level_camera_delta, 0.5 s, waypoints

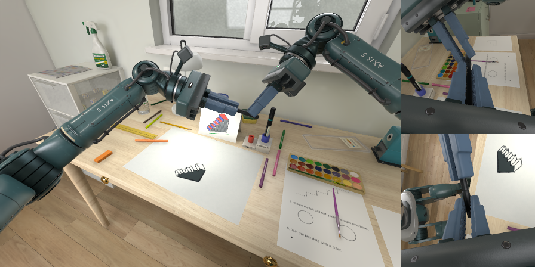R 124 187 362, -63 72 -28, 6 41 91, 9. L 74 183 367, 94 28 -19, -28 35 -89, 8. Base. Camera 440, 0 57 82, 100 0 0

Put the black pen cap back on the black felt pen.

R499501499500500500516 L499499501500500500492 B500500500
